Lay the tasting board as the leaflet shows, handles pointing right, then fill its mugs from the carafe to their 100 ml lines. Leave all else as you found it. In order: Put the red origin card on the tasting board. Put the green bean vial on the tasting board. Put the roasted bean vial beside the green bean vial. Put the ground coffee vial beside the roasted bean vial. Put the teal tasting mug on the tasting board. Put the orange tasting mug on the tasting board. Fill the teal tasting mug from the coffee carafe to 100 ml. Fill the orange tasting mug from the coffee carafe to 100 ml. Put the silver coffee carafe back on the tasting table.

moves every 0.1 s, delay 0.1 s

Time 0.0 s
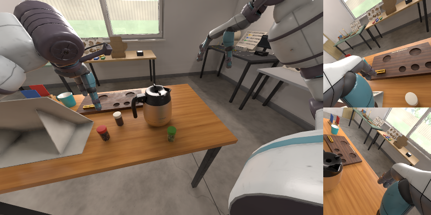C539 R560537379500600500437500577119t521486652i530630654m506630655e648558314 L429563343500600499563500423119t522514652i530370654m506370654e367529240 E459539

hold
R500498500 L500498500e500502500
R500494500 L500493500e502511504
R500488499e496495504 L500487500e503512505
R501482499e495492505 L500483500e505509505
R501476500e495484505 L500476500e506501504
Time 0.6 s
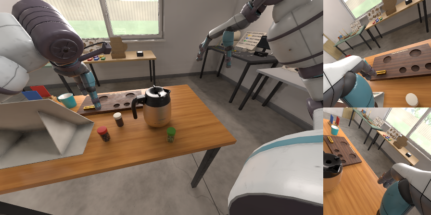C539 R560536380500600500437500577119t521486652i530630654m506630655e646560316 L429562344500600500563500423119t522514652i530370654m506370654e367536243 E459539

R500472500500500500500e497478504 L500472499e507498505
R500472499e497477504 L501472499e507496505
R500473500e498477503 L500473500500500501500e507493504
R500476500e499479502 L500476501e506490502
R500475500e499478502 L500476500e505488502
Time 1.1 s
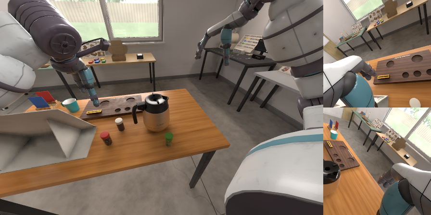C539 R558535382500600500437500577119t521486652i530630654m506630655e643561321 L427561346500600500563500423119t522514652i530370654m506370654e369546247 E459539

R500478500e499481501 L500479500e505490501
R500479500501500500500e499481501 L500479500e505489501
R500478500e499481500 L500478500e505488501
R500477500e499479501 L500476500e505487501
R500478500e499479501 L500478500e505487500
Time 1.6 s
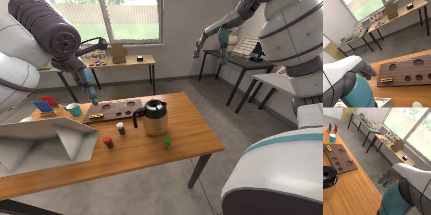C539 R556535384500600501437499577119t521486652i530630654m506630655e641562323 L425560348499600500563500423119t522514652i530370654m506370654e370551250 E459539

R500477500e499478500 L500477500501500500500e505487500
R500477500e500478500 L500478500e506487500
R500477500e500478500 L500478500e507487501
R500479500e499480500 L500479500e507487501
R500479500e499480500 L501479500e508488501
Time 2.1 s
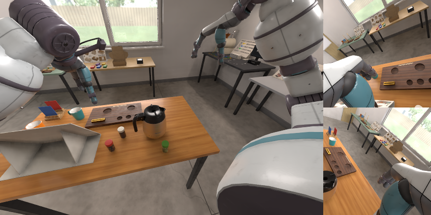C539 R554535387500600501437500577119t521486652i530630654m506630655e638563326 L423561351500600501563501423119t522514652i530370654m506370654e371556252 E459539

R500480500e499480500 L500480500e509490501
R500482500e499481499 L500483500e510493500
R500487501499500500500e499486498 L499489500499500500500e510496498
R499494501e498492499 L500496500e510504500
R499500501e498499500 L500502501e508509502
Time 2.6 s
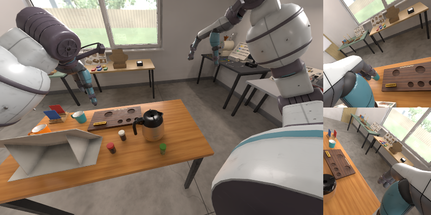C539 R551540391500600500437500577119t521486652i530630654m506630655e635567330 L420566354500600500563500422119t522514652i530370654m506370654e372566256 E459539

hold
R500499501
L500497500500500500500
L500498499
hold
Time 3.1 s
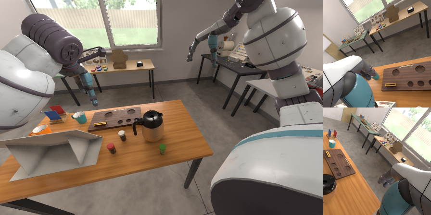C539 R551541391500600500437500577119t521486652i530630654m506630655e634567330 L420567354500600499563499422119t522514652i530370654m506370654e373568256 E459539

B501502495
B504505485
B507508472
B511512460
B514515449
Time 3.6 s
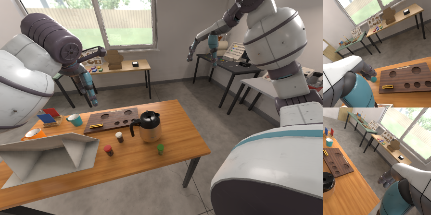C539 R551541391500600500437500577119t521486652i530630654m506630655e634567330 L420567354500600499563499422119t522514652i530370654m506370654e373568256 E459539

B516518440
B518520431
B520522425
B522523420
B523524417
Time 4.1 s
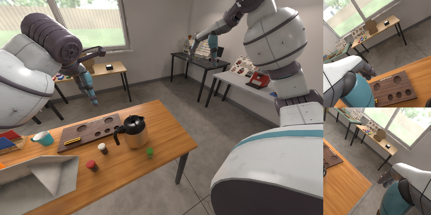C539 R551540391500600500437500577119t521486652i530630654m506630655e634568330 L420567354500600499563499422119t522514652i530370654m506370654e373568256 E459539

B523524416
B523524417
B522523421
B520522425
B518520432
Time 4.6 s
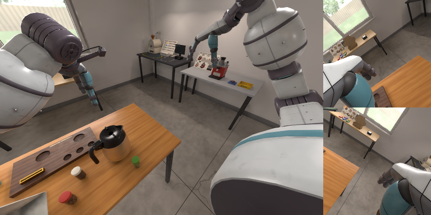C539 R551540391500600500437500577119t521486652i530630654m506630655e634568330 L420567354500600499563499422119t522514652i530370654m506370654e373568256 E459539

B516517440
B513514449
B510512460
B507509472
B504505485
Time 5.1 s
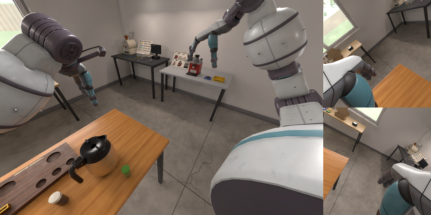C539 R551541391500600500437500577119t521486652i530630654m506630655e634568330 L420567354500600499563499422119t522514652i530370654m506370654e373568256 E459539

hold
hold
hold
hold
hold
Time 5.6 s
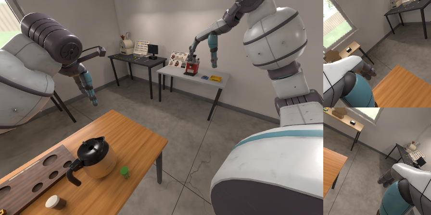C539 R551540391500600500437500577119t521486652i530630654m506630655e634567330 L420567354500600499563500422119t522514652i530370654m506370654e373568256 E459539

hold
E507500
E526501
E555502
E589503
E620504
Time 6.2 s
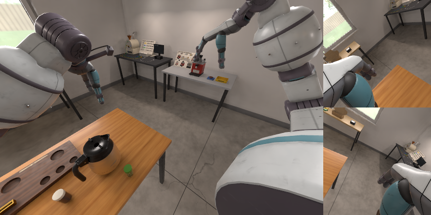C539 R570540383500600500446500584119t521486652i530630654m506630655e645567313 L436567363500600499553500416119t522514652i530370654m506370654e377568271 E466539

E645505
E660506
E664506
E658506
E642505
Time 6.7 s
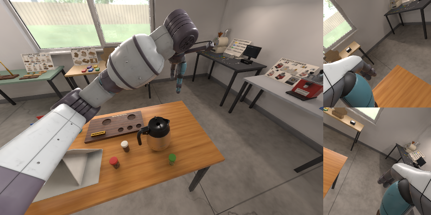C541 R661540279500600500526500597119t521486652i530630654m506630655e660567176 L556566365499600500473500404119t522514652i530370654m506370654e448567346 E514540

E618504
E585503
hold
hold
hold
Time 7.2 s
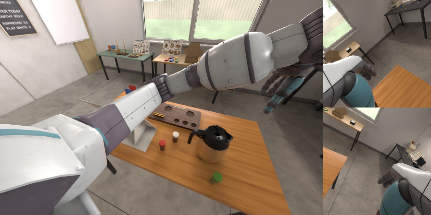C542 R667539206500600500564500577119t521486652i530630654m506630655e623566113 L608566328499600500435500424119t522514652i530370654m506370654e502567356 E539541

hold
hold
hold
hold
L489504510t500498501i500502501m500502500e481491511
L476508522500499500500t500495501i500506501m500506500e459480522
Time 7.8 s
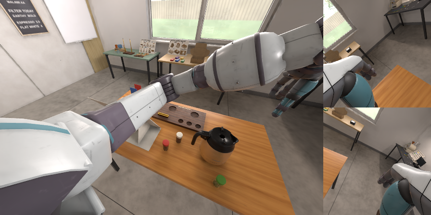C542 R667539203500600500565500576119t521486652i530630654m506630655e621566111 L608566327499600500434499425119t522513652i530371654m506370654e502566357 E539541

L460512537500498500500t500492501i500508501m500509500e436469531
L451515545500497500500t500490501i500509500m500510500e427479528
L446518549499497500500t499490500i500509500m500511500e426497521
L447518548499498499500t499489500i500510500m500511500e429510513
L448519549499498500500t500489500i500510500m500511500e430512508
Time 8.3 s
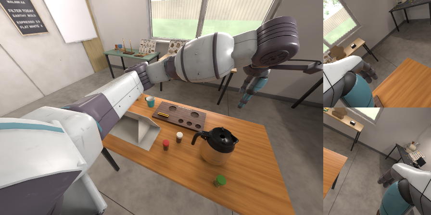C542 R667539203500600500565500576119t521486652i530630654m506630655e621566111 L583575351500600500437500422087t521496653i530388655m506388654e468559369 E539541

L448518549500497500500t500489500i500511500m500510500e432509504
L448518548500497500500t500489500i500511500m500510500e433507500
L447518547500497500500t500490500i500511500m500511500e434505497
L448517548t500491500i500510500m500511500e438510492
L448519548500498501500t500491500i500510500m500511500e441509490
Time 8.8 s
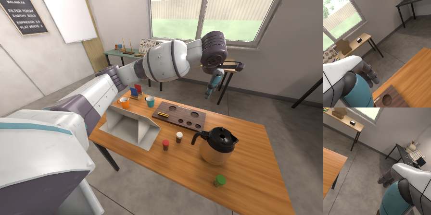C542 R667539203500600500565500576119t521486652i530630654m506630655e621566111 L560583374500600500441500420057t521482653i530404655m506404654e435564369 E539541

L448518549500497500500t500491500i500510500m500511500
L448518548500497500500t500491500i500511500m500511500
L448518548500497500500t500490500i500506500m500505500
L448518548500497500500t500491500i500506500m500505500e452492484
L448518548500497500500t500497499i500505499
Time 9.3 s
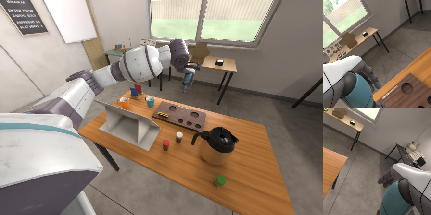C542 R667539203500600500565500576119t521486652i530630654m506630655e621566111 L531593401500600500445499417028t521466654i530418655m506418655e407564363 E539541

L448518548t501486496i500513497m500508498
L448518547500498500500t500498500i500501500m500501500
L448518548501497500500t501494499i500503499m500501499
L448518548501497500500t500505502i500494502m500498501e471490485
L448518548501497500500i500496501e476491487
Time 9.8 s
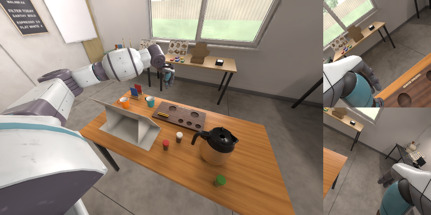C542 R667539203500600500565500576119t521486652i530630654m506630655e621566111 L508602423499600500448499415018t522460652i530424654m506421654e389560355 E539541

L448517548500497499500e479491488
L448518547500497499500
L448517548501497500500
L448519547
L449518548501498500500
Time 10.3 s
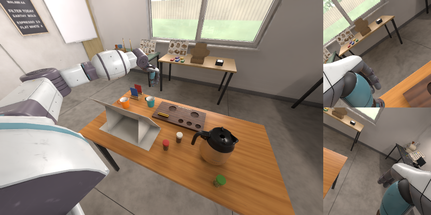C542 R667539203500600500565500576119t521486652i530630654m506630655e621566111 L482611448500600499451499413024t522464653i530420655m506420655e382558351 E539541

L448518548501497500500
L448517548501497500500
L448517548501497500500e508504505
L448516548e513504508
L451515546501498500500
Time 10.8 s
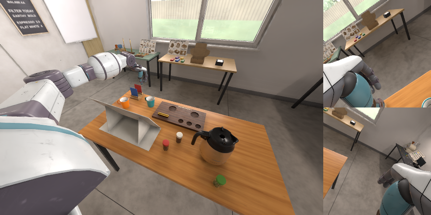C542 R667539203500600500565500576119t521486652i530630654m506630655e621566111 L456619473500600499455499411024t522464653i530420655m506420655e385560353 E539541

L461515536
L475515524
L489509512
L497503504
hold
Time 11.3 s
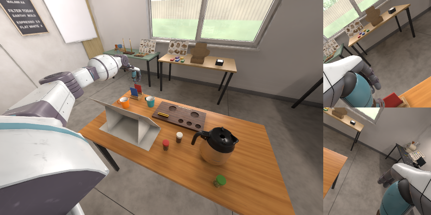C542 R667539203500600500565500576119t521486652i530630654m506630655e621566111 L444625485500600500456500410024t522464653i530420655m506420655e392564356 E539541

hold
hold
L500505498
L499511495
L499518496
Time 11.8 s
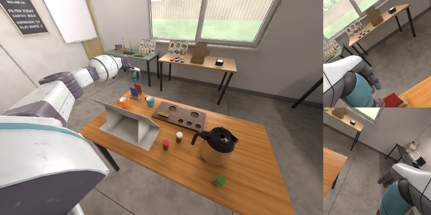C542 R667539203500600500565500576119t521486652i530630654m506630655e621566111 L444626484500600500456500410024t522464653i530420655m506420655e391564355 E539541

L499521498
L500523500
L500522500
L501514500
L500505500
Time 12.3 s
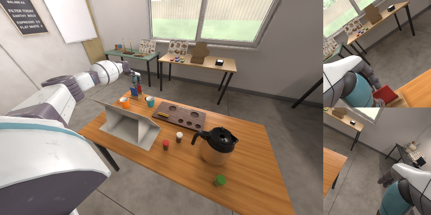C542 R667539203500600500565500576119t521486652i530630654m506630655e621566111 L444637483500600500456500410024t522464653i530420655m506420655e392567355 E539541

hold
hold
hold
Lt500495500i500504500m500504500
Lt500494500i500506500m500505500
Lt500494500i500506500m500505500
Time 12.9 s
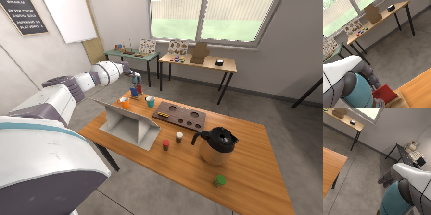C542 R667539203500600500565500576119t521486652i530630654m506630655e621566111 L444637483500600500456500410019t522462653i530422655m506422655e392568355 E539541

Lt500495500i500506500m500505500
Lt499495500i500506500m500505500
Lt499495500i500506500m500505500
Lt500495500i500506500m500505500
Lt500495500i500505500m500505500
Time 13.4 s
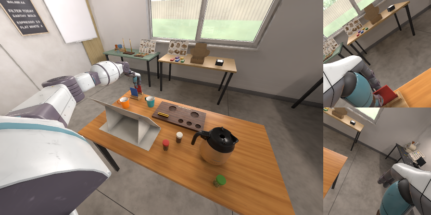C542 R667539203500600500565500576119t521486652i530630654m506630655e621566111 L444637483500600500456500410003t521454654i530431655m506430655e392568355 E539541

L500492500t501495498i500504498m500501499
L501479499t502484494i500511495m500504497
L506463493t503474489i499517492m500507496
L515451480t503472488i499519492m500509496
L523445470
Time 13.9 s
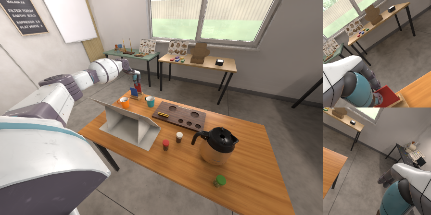C542 R667539203500600500565500576119t521486652i530630654m506630655e621566110 L446627481500600500456500410000t521451653i530433654m506432654e387563353 E539541

L528445463e476475488
L532452458
L537461452
L542476447
L545488444
